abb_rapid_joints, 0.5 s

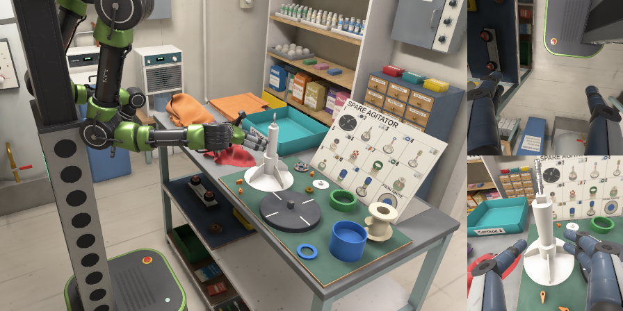R joints 36 -23 120 70 -82 26, 469 -283 1050, 91 1 -42, 1 -100 0, 57, tips 0 -38 145, 12 37 147, -12 37 147. L joints 0 -39 116 0 -111 0, 152 220 844, 10 0 -99, -99 0 -10, 126, tips 0 75 145, 12 -74 147, -12 -74 147. Torso joints 759. Base. Camera -195 -1216 1645, 45 74 -50, 86 -50 3
T_ROB_R: MoveAbsJ [35.8,-23.4,120.0,69.9,-81.9,26.4], vmax, fine, tool0;
T_ROB_R: g_MoveTo 57.1;
T_ROB_R: Set_thumb [0.0,-37.6,145.5];
T_ROB_R: Set_index [11.5,36.6,146.5];
T_ROB_R: Set_middle [-11.5,36.6,146.5];
T_ROB_L: MoveAbsJ [-0.2,-38.9,116.1,0.1,-111.3,0.2], vmax, fine, tool0;
T_ROB_L: g_MoveTo 126.1;
T_ROB_L: Set_thumb [0.0,75.2,145.4];
T_ROB_L: Set_index [11.5,-74.1,146.5];
T_ROB_L: Set_middle [-11.5,-74.1,146.5];
Set_torso [759.2];
Set_base [0.0,0.0,0.0];

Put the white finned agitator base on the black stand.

T_ROB_R: MoveAbsJ [30.3,-18.1,114.6,68.9,-76.8,28.4], vmax, fine, tool0;
T_ROB_R: g_MoveTo 57.0;
T_ROB_R: Set_thumb [0.0,-37.6,145.6];
T_ROB_R: Set_index [11.5,36.9,146.6];
T_ROB_R: Set_middle [-11.5,36.9,146.6];
Set_base [-0.1,0.0,0.0];
